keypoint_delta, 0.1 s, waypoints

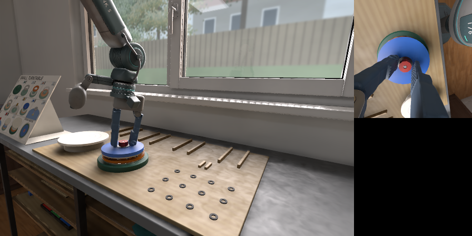R -173 180 522, -13 99 -6, -91 -15 -38, 34. Camera 251, 1 19 98, 100 -3 0

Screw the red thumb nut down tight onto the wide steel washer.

R499500501491500510547500454
